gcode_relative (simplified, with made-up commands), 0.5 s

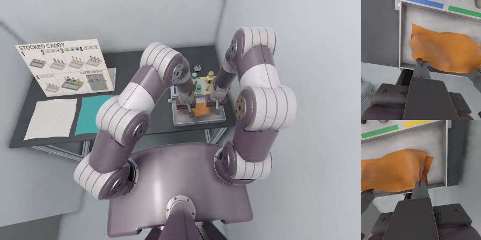R 389 -221 86, -1 0 -100, -1 -100 0, 2. L 387 -72 86, 0 0 -100, 0 -100 0, 2. Base. Head -6 66. Camera 2 -7 850, 40 -4 -91, -10 -100 0

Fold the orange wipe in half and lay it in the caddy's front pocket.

T1 G91 G1 X-20.8 Y-0.2 Z-28.2 A0.0 B0.0 C0.0 S1.7
T2 G91 G1 X-20.2 Y0.3 Z-28.3 A0.0 B0.0 C0.0 S0.3
